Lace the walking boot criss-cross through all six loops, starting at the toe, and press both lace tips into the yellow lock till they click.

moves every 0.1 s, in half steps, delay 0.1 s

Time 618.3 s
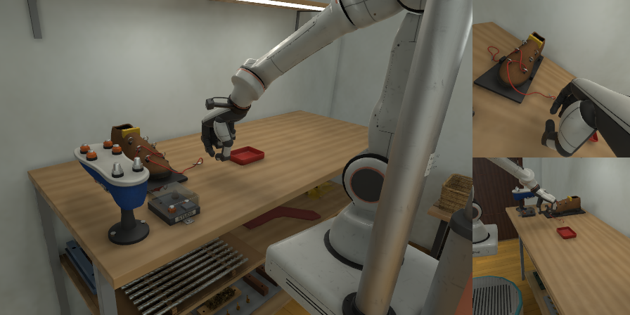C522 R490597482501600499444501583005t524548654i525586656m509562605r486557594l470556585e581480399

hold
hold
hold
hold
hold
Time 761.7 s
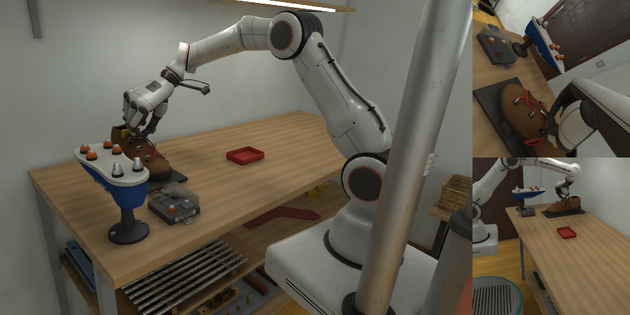C522 R430586491466594509452491413000t524557655i526574657m509562595r486559585l470557577e535504445

R515506502504496502500
R517506501504498502500
R514504498504498502500
R511502498
R509500498501500501500
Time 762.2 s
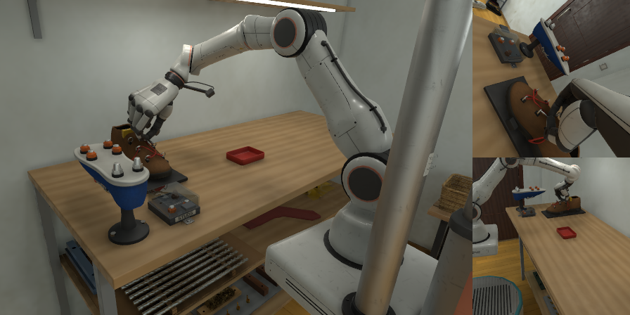C522 R434588492465593511455493411000t524557655i526574657m509562595r486559585l470557577e537502444

R507502499
hold
hold
hold
R501498499501500501500
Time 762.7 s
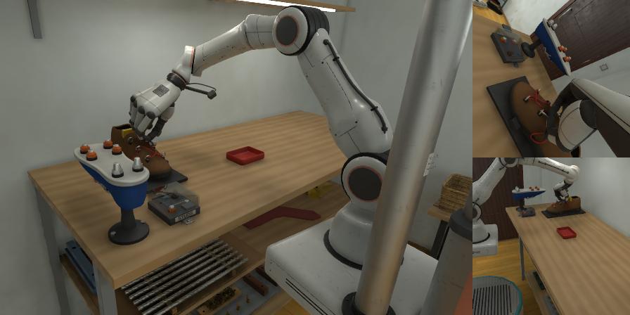C522 R434588492464593511455493411000t524557655i526574657m509562595r486559585l470557577e537502444

hold
hold
R506498497
R507500496
R509500495
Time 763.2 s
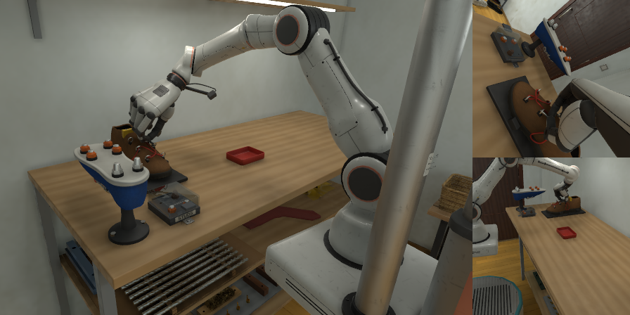C522 R435589491464592512455494411000t524557655i526574657m509562595r486559585l470557577e538501443

R510500493499500501500
R510502493498500504500
R512504495498498504500
R512502495498498504500
R509500495498500504500
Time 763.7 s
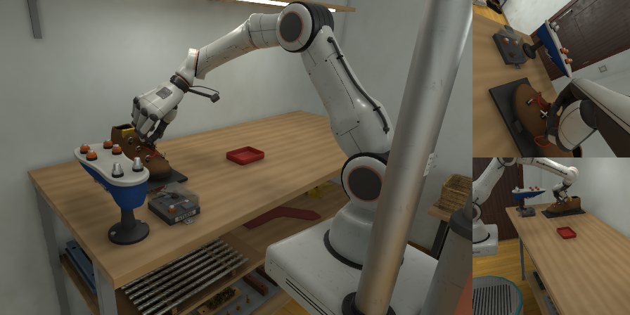C522 R437589490461592511456492411000t524557655i526574657m509562595r486559585l470557577e540500442

R507500496
hold
hold
Rt500503498m500500501l500500501
Rt500501499i500499499m500500503r500499502l501500502
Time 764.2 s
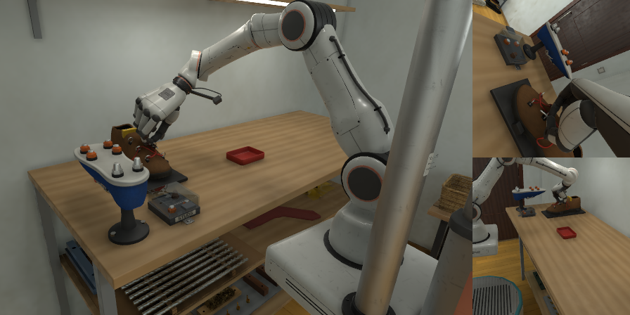C522 R437590489460591510456491411000t524557655i526574657m509562595r486559585l470557577e540499442

Rt500497499i500504499m500498505r500500503l501499503
Rt500492500i499509500m499500508r499501505l501498504
Rt500492500i499510500m499500507r499501504l500498504
Ri499508500m500500503r500500503l500500503
R501498499i499503500m500500502r500499502l500500502
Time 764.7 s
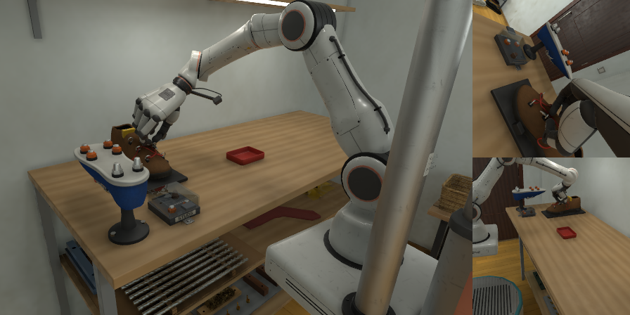C522 R437590489460591510456491411003t524549655i526585657m509562605r485559591l470555583e540499442

Rm500500501
Rr500499501
Ri500499500r500499501
Rr500499501
hold
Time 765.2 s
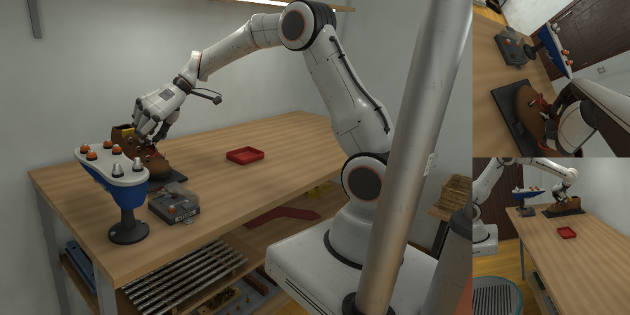C522 R437590489460591510456491411004t524548655i525586657m509561606r486558593l469555584e540499442

hold
hold
hold
hold
hold
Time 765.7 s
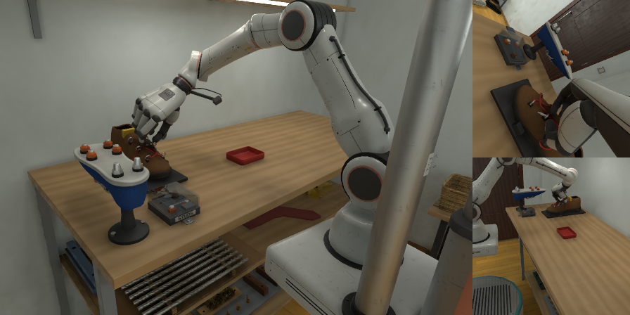C522 R437590489460591510456491411004t524548655i525586657m509561606r486557593l469555584e540499442

hold
R504492499
R507488499500500503500
R513486496501504504500
R517488492500508506500
R520494487499514511500
R522506483499520514500
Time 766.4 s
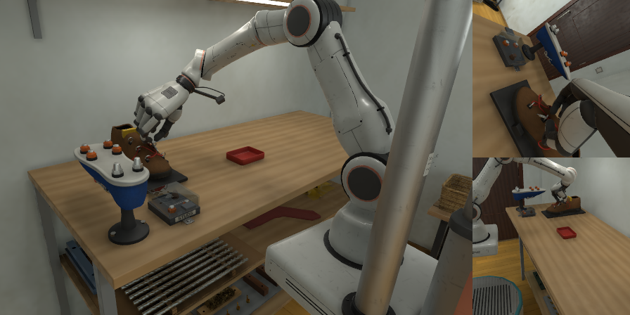C522 R440587488457590512452489413004t524548655i525585657m509561606r486557594l469555584e545495438

R518514487499520514500
R509516492501516513500
R502516496501510507500
R497512500500504503500
R496510501
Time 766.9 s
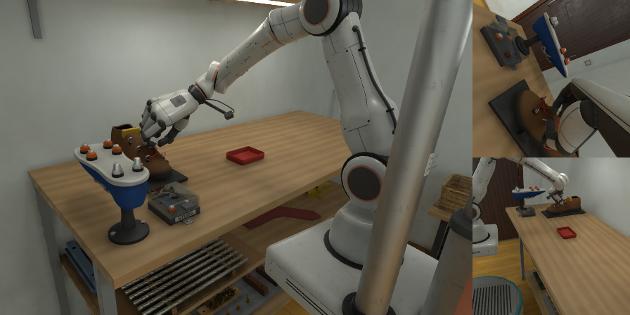C522 R442591486451585519441483421004t524548655i525585657m509561606r486557594l469555584e549491434

R497504503
hold
hold
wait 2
R504496499
R506494500500496497500
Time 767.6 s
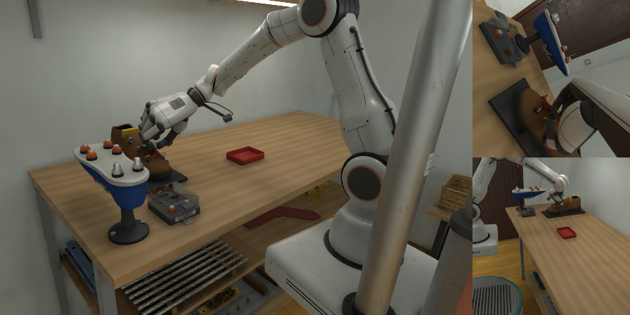C522 R441592486451585518441483421004t524548655i525585657m509561606r486557594l469555584e549492435

R506496503499492496500
R504500504499490496500
R503502503499492496500
R501502501500496497500
hold
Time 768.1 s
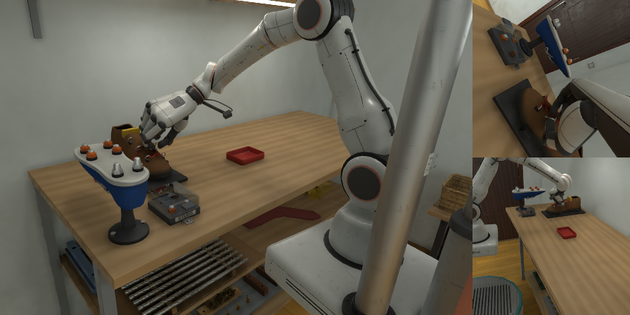C522 R441593487453587515446485417004t524548655i525585657m509561606r486557594l469555584e547494437

hold
R506492497
R510486496t500503500i500497500
R510486496t500501499i500499499l501501500
Rt501503498i501496498m500500497r500500498l501501498
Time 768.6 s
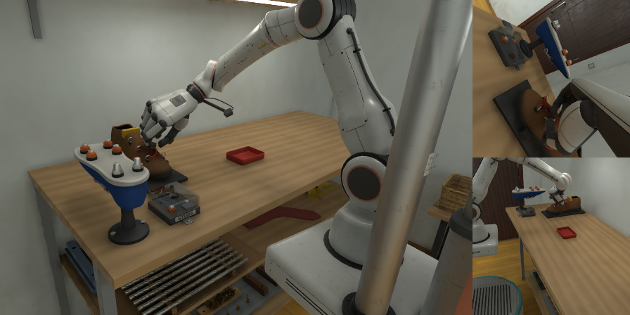C522 R443591487452587515446485417001t524550655i525584657m509561606r486557594l470555584e548492436

Rt500503500i501496500m500501500r500500501l500500501
Rt500501500i500498500m500501500r500499500l501500500
Rt500502499i500498499m500500496r500500496l500501497
R501498499500498500500t500499500i499500500m500500501r500500501l500500501
Rt500501500i500498500m500500501r500501500l500500501
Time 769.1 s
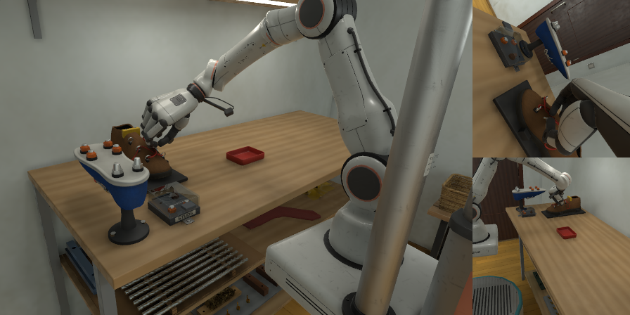C522 R443591487453587515447485417000t525553653i526580656m509562602r486557591l469556582e548493436

Rt500500501i500500501m500500503r500500503l501500502
Ri500499500r500500501
R503498500t500503499i500497499m500500497r500500497l501500497
R499502501t500501500i500500501m499500501r500499500l500500501
R496506501i500500501r500500501
R496508501l500500502
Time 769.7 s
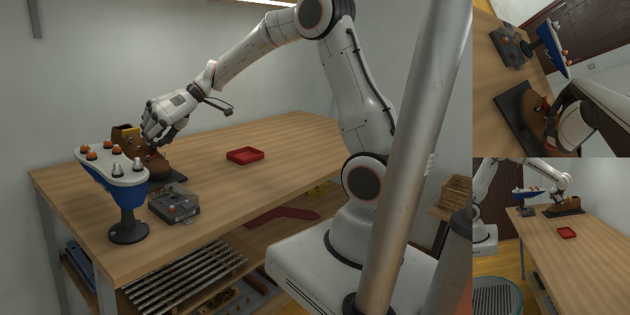C522 R442592487453587514447485417000t525554654i526580657m509561605r486557593l470556584e547493437

R499506501
hold
Rt499499501
R500502500
hold
R499502501500502500500t499499501i499500500
R499504501499504501500
R497506503498508504500
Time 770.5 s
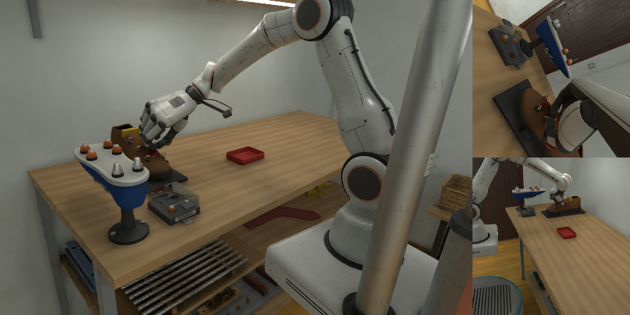C522 R441593487452587514446484417000t525553654i526580656m509561605r486557594l470556585e547494437

R497506503498506504500
hold
Ri499501501
R500504503
Ri500499501
Ri500497501
Ri500500501
Rt500503499i500499500m500500499r500500499l501500499
Rt500505498i500498499m500500496r500500496l501500496
Rm500500495r500500496
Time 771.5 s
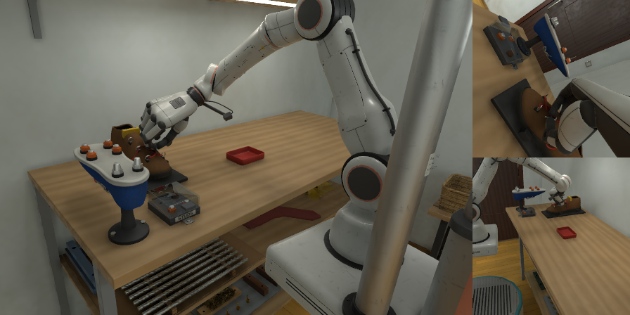C522 R441593487451586515444482419000t525554655i526579656m509561605r486557593l470556584e547493437

Rm500500495r500500496l501501496
Rm500500495r500500496l501501496
Rm500500496r500500496
Rm500500496r500501496l500501497
Rm500500496r500501496l500501497
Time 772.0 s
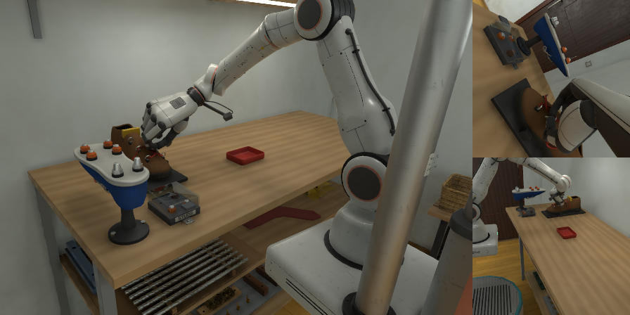C522 R441593487451586515444482419000t525555654i526578655m509562597r486557586l470557578e547493437

Rm500501496l500501497
Rr499502498
Rm500501498
Rr499502499
Rt500503499i500498500r500502499
R500502500i500497500m500501499r500502498l500501499
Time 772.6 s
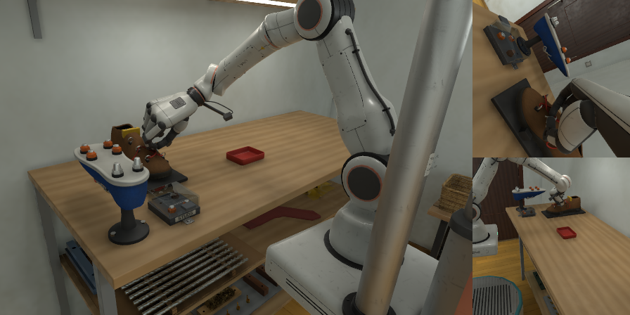C522 R441593487451586515444482419000t525555654i526578655m509563591r486560582l470558574e547493437

R500500500t500504498m500501498r500501498
Rl500501499
Rl500500499
Rr500501499
hold
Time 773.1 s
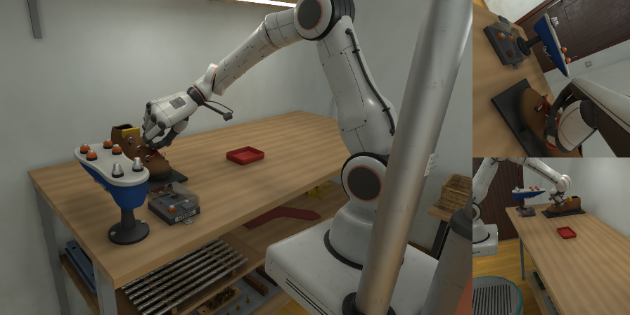C522 R441593487451586515444482419000t526556654i526577655m509564589r486561580l469559573e547493437

hold
R501502499
R503502497501498499500
R503502494500498497500i500497499
R503504492500498494500
R508502490498496491500t500504499
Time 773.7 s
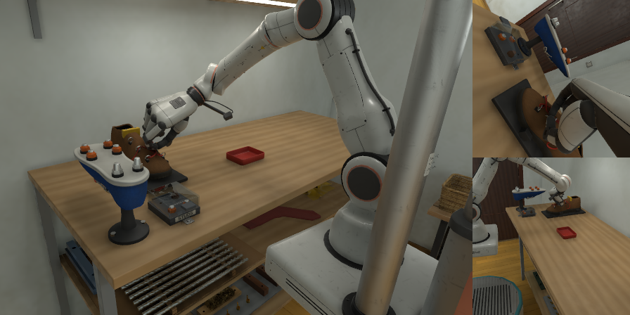C522 R442593487452587514445483419000t525556653i526577655m509564589r486561580l469559572e547493437

R508502490496496490500
R509502492496498490500
R507500493499500490500
R507498496499500493500i500498499
R504496496497500494500t499501499i500499500m500499502r500499501l501500501
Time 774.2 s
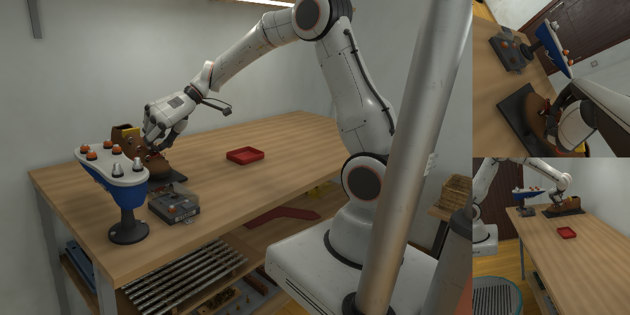C522 R443594484460591512445486418000t525557654i526577656m509564589r486561580l469559572e546494437

R503498497m500499504r500498503l501499503
Rm500499505r500498504l501499504
Rl501499503
R503498500
Rm500500502r500500501l501499501
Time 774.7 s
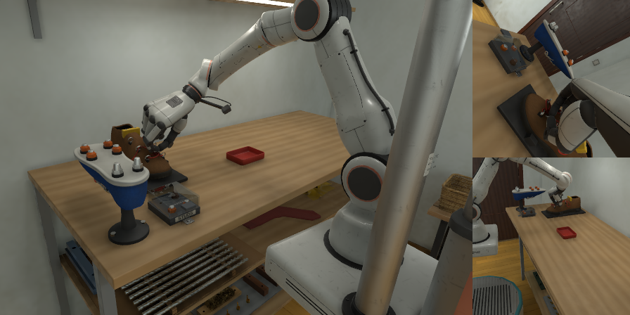C522 R444594484462592511445486418000t524556654i526578656m509562594r486559584l469558576e546494437

hold
hold
R504496499499500499500
R504496499497500494500
R506494497494500487500
R504492496491502484500
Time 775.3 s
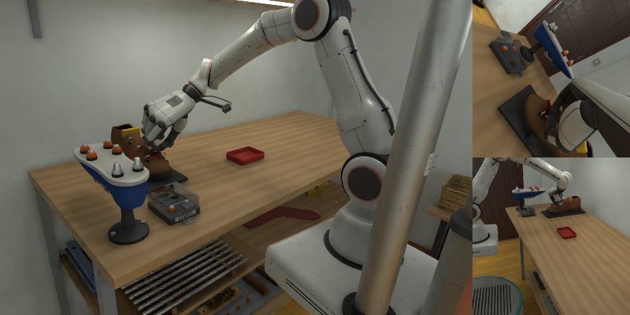C522 R444594484465593509444487418000t524556654i526578656m509562596r486559585l470557577e545495438

R507492496490502483500
R509494495488502481500
R510494493487502480500
R510494493490502480500
R512498492492502483500
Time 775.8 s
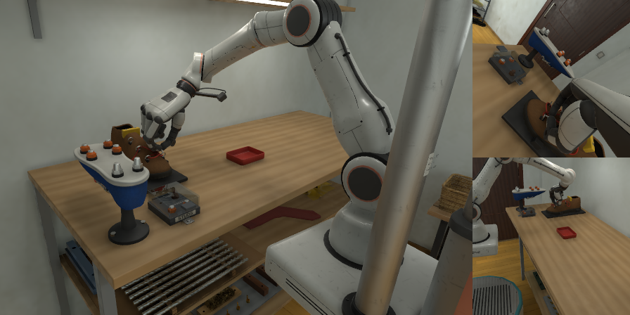C522 R447592482482598499440489421000t524556654i526578656m509562596r486559585l470557577e541498441

R513498491494502487500
R515498492495500491500t501502500
R515498489496500493500
R515500489
R513498491500500497500
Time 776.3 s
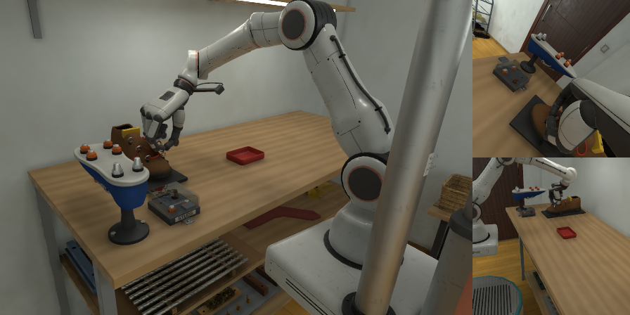C522 R451593480492600495438491422000t525558654i526577656m509562596r486559585l470557577e540498440

R512496495500500497500t500502499i500498499m500500499
R507498496i500497499m500500498r499500499l500501499
Rt500502499m500501497r499501497l500501498
Rt501503499i501497499m500501497r500501497l500501497
Ri501496498m500501497r500501497l500501497
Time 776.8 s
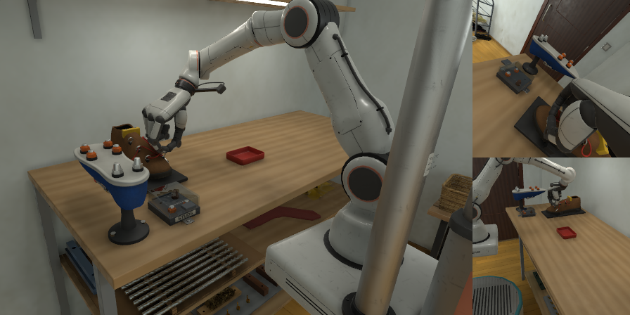C522 R453593479494600495438492422000t525558654i526576656m509563593r486560583l469558575e541498440

Rt500501500i500499500r500501498
Rm500500501r500500501l501500501
Rm500499503r500499503l501499503
Rm500499504r500499503l501499503
Rr500499502
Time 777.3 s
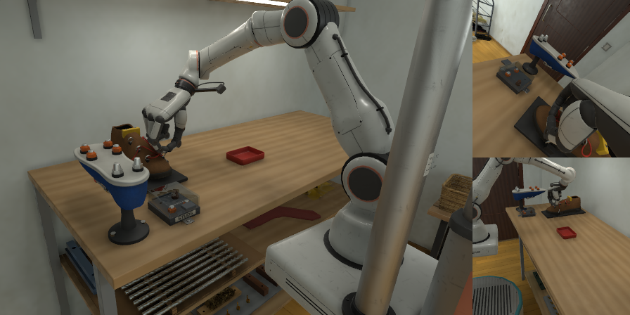C522 R453593479494600495438492422000t525558654i526576656m509563593r486559583l469558576e541498440

R503494503499506499500t500499500i500500499m500500503r500499503l501499502
R504490507497514497500t500495500i500504500m500501505r500498504l500499502
R505486514495526494500t500492500i499506500m499501506r500497505l500499502
R506484522492538491500i499506501m499501505r500498505l500499502
R507482526488544489500m500500503r500500503l500500502
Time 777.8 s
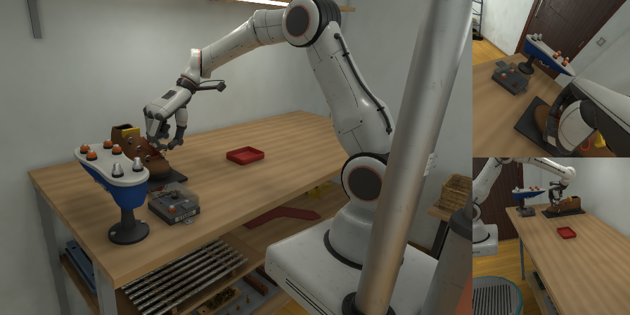C522 R453591481497600492427492432000t524552654i526582656m509563600r486556589l469556579e543496439

R507484526485544489500i500501500m500500503r500500502l501500502
R506490527482544489500r500501502l501500502
R506496527478544490500m500499502r500501502l500500502
R507498526478544490500m500499502l500500503
R510498526479544492500
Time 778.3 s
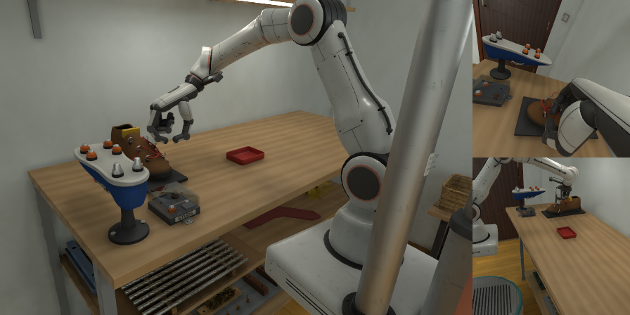C522 R454588487502597474405493470002t524550654i526584657m509562604r486557593l469556582e546496442

R509500522478544493500
R509502522476542495500
R508506520475542499500
R508510517474542504500
R506512513473540509500
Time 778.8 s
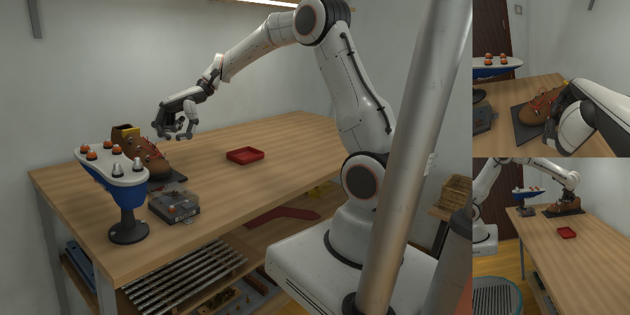C522 R456589492491588453401496511001t524550654i526584657m509562605r486557594l469556584e549496444

R508514512471540510500
R508516509471540510500
R507516507473540509500
R505518506473540511500
R504518504474540513500
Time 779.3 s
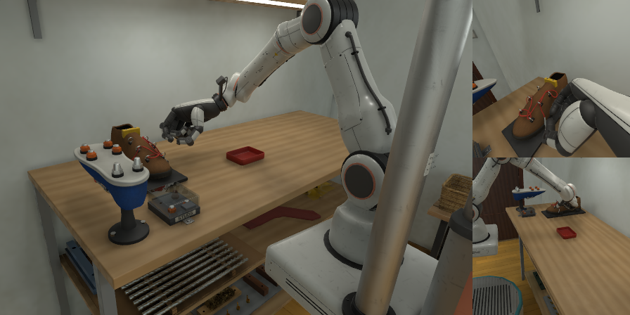C522 R455592495464571439413497549001t524550654i526584657m509562605r486557594l469556584e553495445

R501520499475540514500
R499522496478536515500
R497520494484528512500
R497514494491520508500
R499504496497510506500
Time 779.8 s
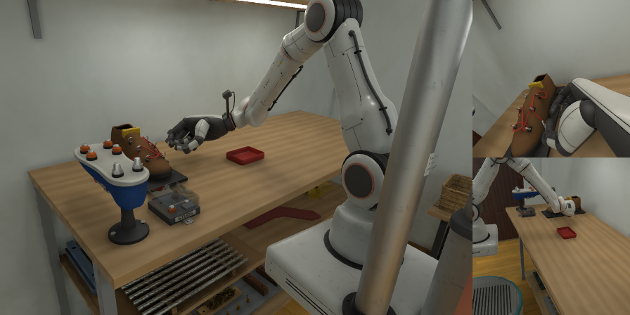C522 R454597495437552442433500574001t524550654i526584657m509562605r486557594l469556584e554494444

hold
hold
R501498499
hold
R499502496499500499500
R495504494497502497500
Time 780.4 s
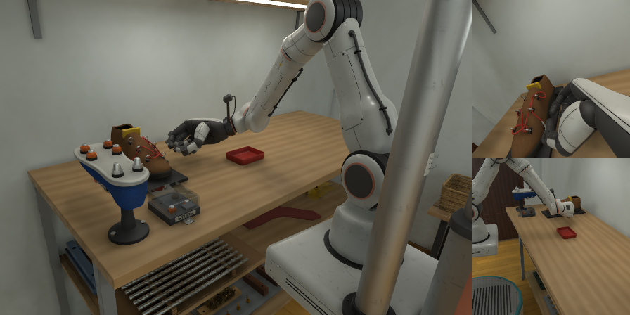C522 R453598495435551444435500576001t524550654i526584657m509562605r486557594l469556584e554494444

R488510492497502494500
R484516488498502491500
R482518486496504493500
R482514486497504494500
R485512487499502496500
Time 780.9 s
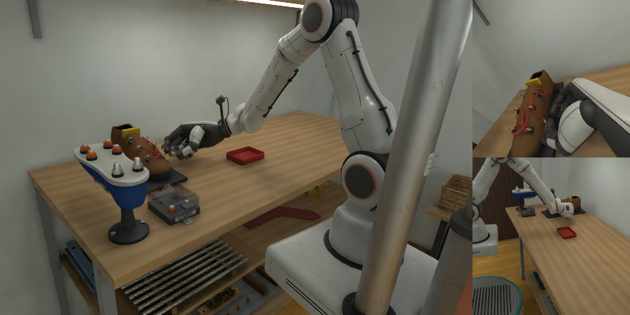C522 R449602492436553444437507577001t524550654i526584657m509562605r486557594l469556584e551495443

R491508490
R495506491
R497504494
R497502497t500500501
Rt500499502
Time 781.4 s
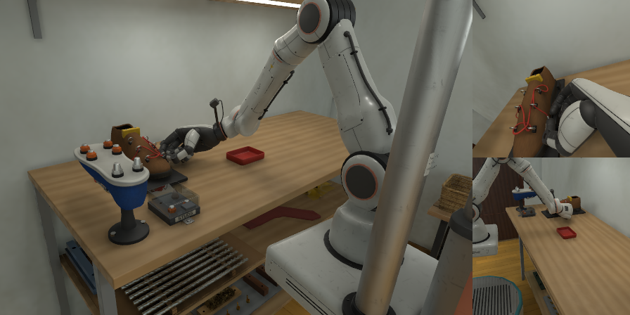C522 R447604490437553444437508578001t524551653i526584657m509562605r486557594l469556584e550495443

hold
R499500496
Rt500498503
R500500497
R500498497t500499502i500498500
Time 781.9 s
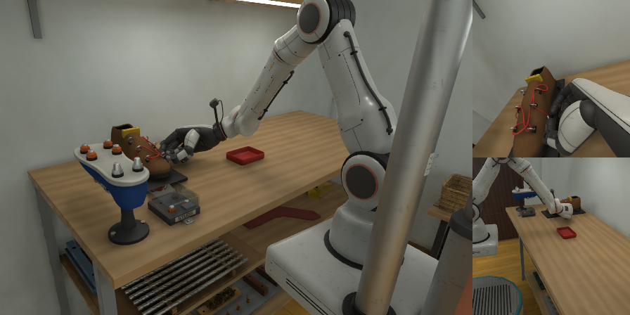C522 R447604490437553444437508578000t524551654i526584657m509562605r486557594l469556584e550495443

Rt500503501i500495500
Rt500504500
R500500497i501495500
Rt501503501i501495500
Ri500499499
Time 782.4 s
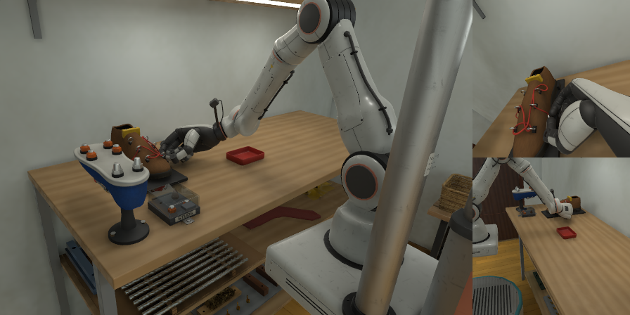C522 R447604490437553444437508578000t524555654i526579658m509562605r486557594l469556584e550495443

Rt501503501
Rt500503501
Rt500498500i500498499
Rt500499499i500496498m500500499r500500499l501500499
Rt501501498i501494497m500499495r500500496l501501496
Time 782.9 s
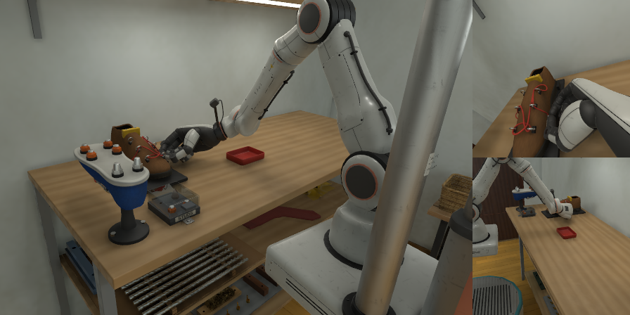C522 R447604490437553444437508578000t524557653i526579657m509562605r486557593l470556584e550495443

Rt501503499
Rm500500495r500500496l501501496
Rm500500495r500500496l501501497
Rr500500496l500501497
R503496500m500500496r500501496l500500497
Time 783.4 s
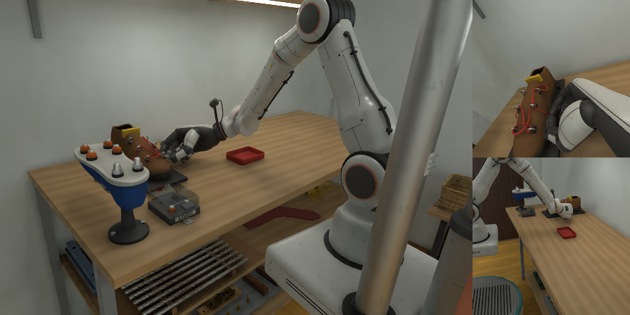C522 R447604490437553444437508578000t525559652i526577656m509561597r486557587l470558578e550495443

R507492502m500500496r499501496l500501497
R510490505i501496499m500500496r499501496l500501497
R508490506m500501496r499501497l500501497
R506492503t500502499r500502497
Rt500503499i500496498m500502498
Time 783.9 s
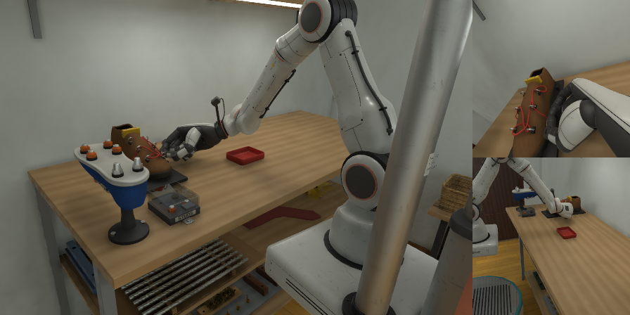C522 R448602492437553444437508578000t525558653i527576656m509562591r486558581l469559573e551495443

Rm500502498r500502499l500500499
Rr499502499
Rt500502500i500498499m500501499r499502498l500501499
Rt500500501i500499500m500499502r500500501l501500501
Rm500498504r500499503l501498503
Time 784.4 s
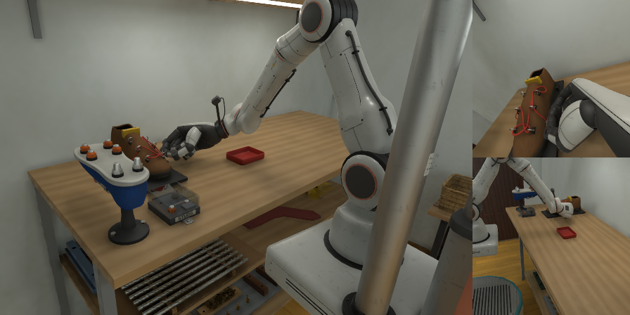C522 R448602491437553444437508578000t525558654i526576656m509565589r485561579l468560572e551495443

Rm500498505r501498505l501498504
Rt500501499m500499505l501499503
R503498500r500499503l501499502
R504496502l500499502
R503492503m500500501l501500501
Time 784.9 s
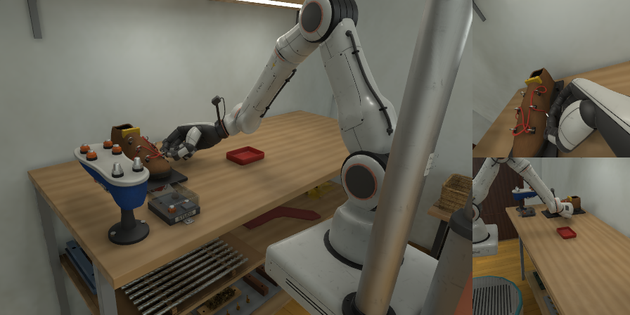C522 R448602492437553444437508578000t525558654i526576657m509562595r486559585l470557577e551495443

R501488504
R500486506
R497484506
R496486504
R496490501
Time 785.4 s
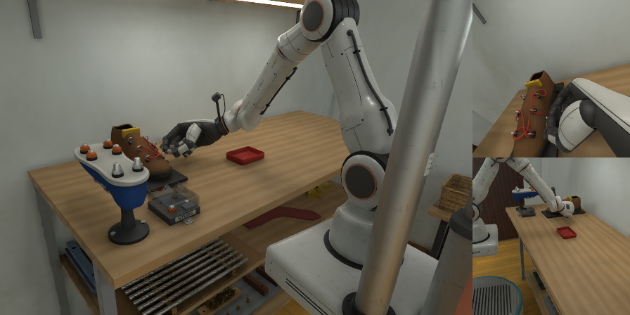C522 R448599493437553444437508578000t525558654i526576657m510562596r486559586l470557577e552494442

R499494501
R500496500
hold
hold
R500496497502500496500t500501500m499500501l500500501
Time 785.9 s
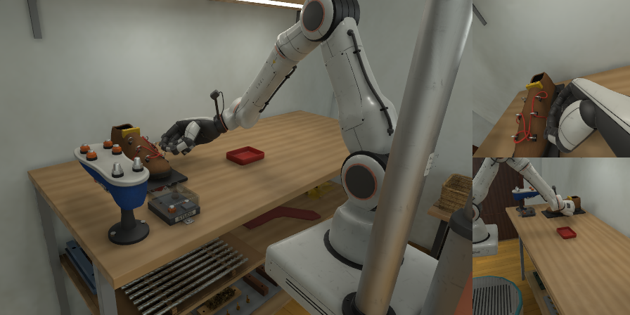C522 R447598493437553444437508578000t525558654i526576657m510562596r486559586l470557577e552494442

R497492497505498490500t500499500i500500499m499500503r500499502l501499502
R493486495508498485500t500495501i500504500r500500503l501499505
R490482492511498479500t500494501i499506500m500500503r500500503l500499506
R490482492511498479500t500495501m500500503r500500503
R489484494509498481500t500497500m500500503r500500503
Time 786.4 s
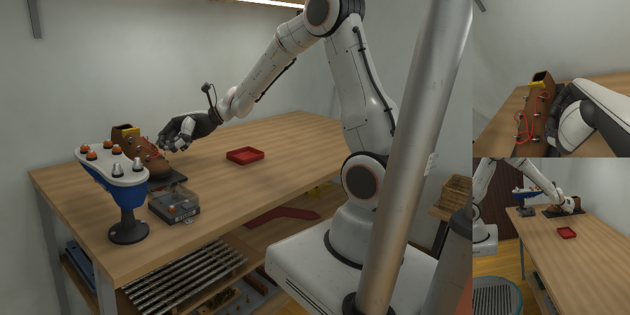C522 R445596492446566447438512577000t524552655i526582657m509561600r486558590l470556584e552491436

R490492492508498485500m500500503r500500503
R491496490506498492500m500500503
R493502490m500500503r500499502
R495506491m500501503
R496506493
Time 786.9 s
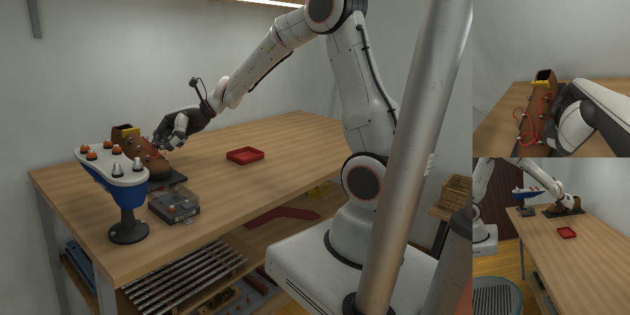C522 R443596491452571449438513577000t524551654i525583657m509561604r486557593l470556584e552490433

R497504494
hold
R499504493
Ri500501501
R499502493
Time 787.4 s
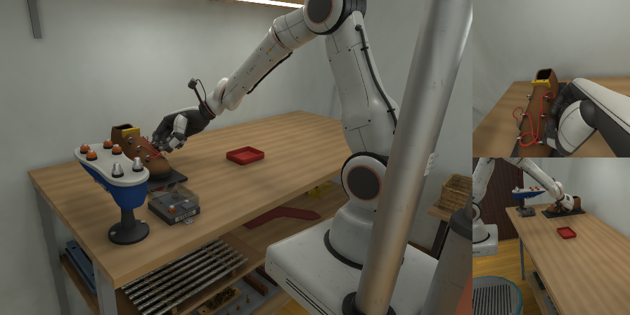C522 R442597491452571449438513577000t524551654i526582655m509562605r486557594l470556584e551490434

Ri500501502
hold
Ri499501503
hold
Ri499502503
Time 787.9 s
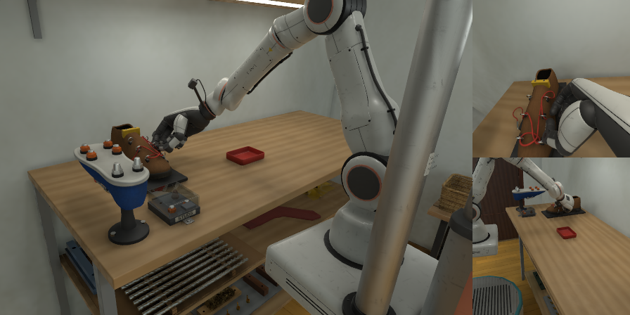C522 R443597491451571449438513577000t524551654i526582656m509562605r486557594l470556584e551490434

hold
hold
hold
Ri499503503
hold
